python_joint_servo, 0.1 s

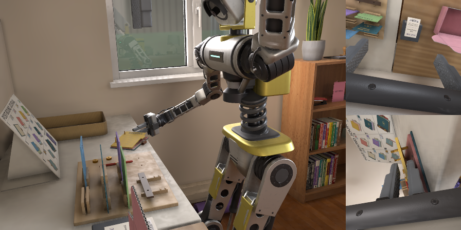R joints -31 41 20 70 -26 54 -31, 335 -491 30, 91 36 -18, -16 -7 -98, 14. L joints -22 141 50 83 -44 107 -148, 391 266 527, 0 0 -100, 0 100 0, 110. Torso joints 449. Base. Camera 494 909 504, -24 -93 -27, -97 26 -4
right.servo_j([-0.548, 0.711, 0.345, 1.213, -0.449, 0.951, -0.540])
right.gripper.move(0.014)
left.servo_j([-0.392, 2.457, 0.869, 1.449, -0.772, 1.861, -2.580])
left.gripper.move(0.110)
torso.move(0.449)
base.move(0.000, 0.000, 0.000)

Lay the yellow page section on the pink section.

right.servo_j([-0.655, 0.733, 0.391, 1.278, -0.448, 0.915, -0.507])
